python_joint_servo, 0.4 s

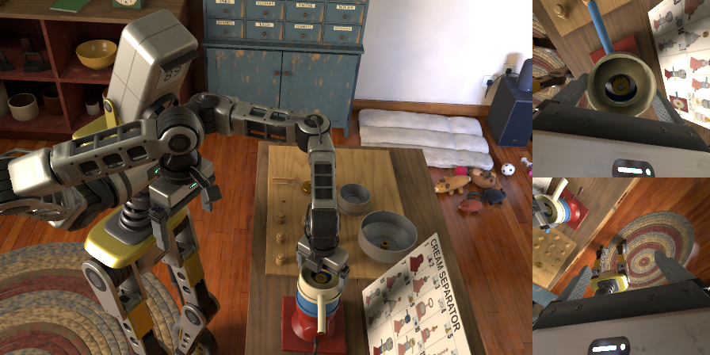R joints 157 36 -121 91 -39 105 -134, 354 -192 1330, 0 0 -100, 0 -100 0, 110. L joints 94 20 -99 78 -90 90 146, 509 103 999, 1 14 -99, 100 -3 0, 106. Torso joints 467. Base. Camera 840 -676 2036, -41 63 -66, 82 57 4
right.servo_j([2.746, 0.626, -2.111, 1.580, -0.681, 1.832, -2.331])
right.gripper.move(0.110)
left.servo_j([1.637, 0.342, -1.724, 1.354, -1.562, 1.575, 2.544])
left.gripper.move(0.106)
torso.move(0.467)
base.move(0.000, 0.000, 0.000)

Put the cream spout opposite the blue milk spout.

left.servo_j([1.632, 0.342, -1.726, 1.354, -1.567, 1.569, 2.545])
left.gripper.move(0.100)
